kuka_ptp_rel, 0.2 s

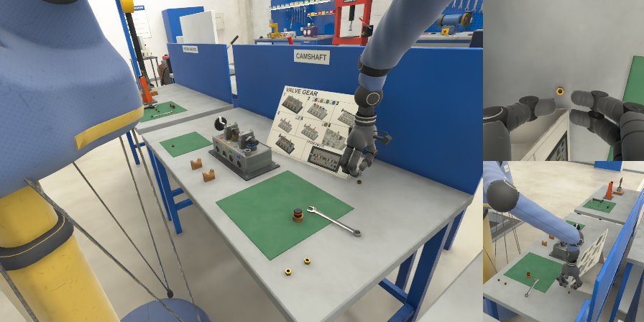R joints 92 71 -129 98 -54 -5 -37, 595 -630 47, 0 0 -100, -89 46 0, 18, tips 0 -21 159, 15 19 160, -15 19 160. Torso joints 877. Camera -250 -681 539, 75 46 -47, 48 -87 -10

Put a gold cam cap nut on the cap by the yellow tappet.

PTP_REL {A1 -3.47, A2 -0.13, A3 3.17, A4 -1.15, A5 0.07, A6 -0.38, A7 -5.82}
GRIP(18.0)
SET_torso({t1 2.0})
